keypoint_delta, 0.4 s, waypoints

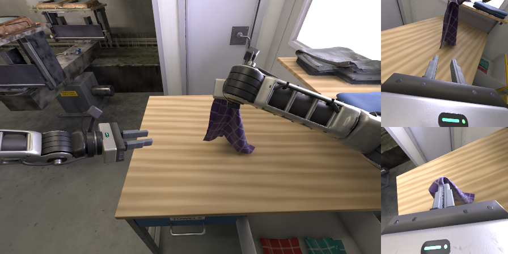R 132 271 443, 16 58 80, 98 0 -20, 2. L -135 355 333, 81 35 46, 49 0 -87, 31. Base. Head 0 43. Camera 1360, 0 68 73, 100 0 0

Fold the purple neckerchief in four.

R472436495492493505484493509 L500500500 B500500500
